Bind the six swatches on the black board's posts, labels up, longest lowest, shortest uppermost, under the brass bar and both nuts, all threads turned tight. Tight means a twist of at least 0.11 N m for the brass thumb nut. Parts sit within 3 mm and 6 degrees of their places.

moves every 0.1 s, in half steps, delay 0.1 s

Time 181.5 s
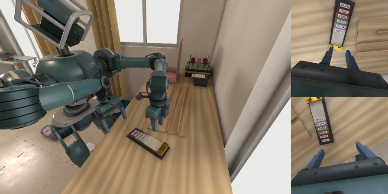C533 R461613368523596482439500421101e429537309 L510606359499600501561500579040e515555432

R500500500
hold
hold
hold
hold
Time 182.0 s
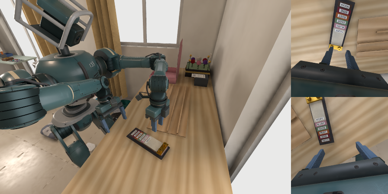C533 R461613368523596482439500421101e429537309 L510606359499600501561500579040e515555432

done
